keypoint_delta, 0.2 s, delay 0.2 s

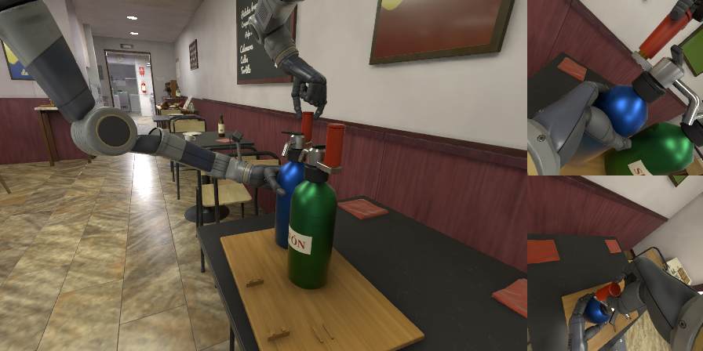R 114 55 660, 1 100 1, 90 0 -43, 13, tips 14 27 124, 15 66 125, 6 45 63, -10 43 56, -22 42 51. L 92 236 614, 62 20 -76, -78 -1 -63, 86, tips 14 7 123, 21 -95 125, 4 -94 127, -13 -95 123, -28 -94 108. Base. Camera 409, 1 32 95, 100 -2 0

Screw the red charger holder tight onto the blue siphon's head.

R499500500500500512499500487t501496500i500505500r500499500l501499500 L499499500512501509490501490t498453499i500517501m501524496r501508500l501507502 B500500500
